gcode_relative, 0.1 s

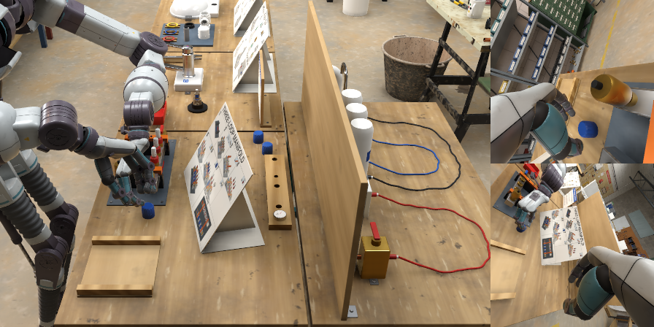R 490 -582 336, 38 -30 -88, 57 82 -3, 36, tips 21 30 153, 30 86 155, 5 87 155. L 451 -251 78, 42 -23 -88, 51 86 1, 52, tips 22 -22 153, 30 -94 155, 6 -95 155. Base. Camera 732 -1712 1185, 2 83 -56, 100 -2 1

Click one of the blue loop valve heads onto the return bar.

T1 G91 G1 X0.0 Y0.0 Z0.0 A0.0 B0.0 C0.0 S36.0
T2 G91 G1 X-0.3 Y0.1 Z0.0 A-0.5 B-0.2 C0.1 S52.7
